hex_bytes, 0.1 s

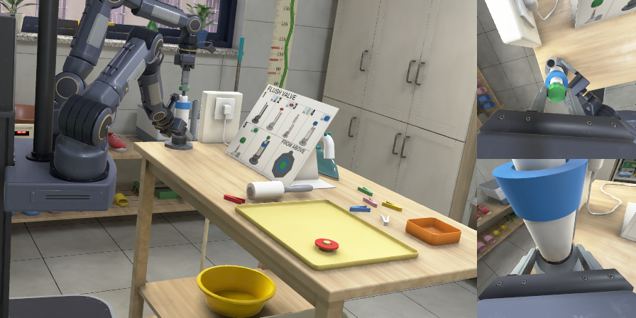R -155 523 2217, 36 55 76, 90 1 -43, 79. L -155 342 2219, 0 100 0, 17 0 -99, 37. Base. Camera 566, 3 26 97, 99 -12 0

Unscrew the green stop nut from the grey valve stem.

80080080080080080061C7F780580380080080087C800800800
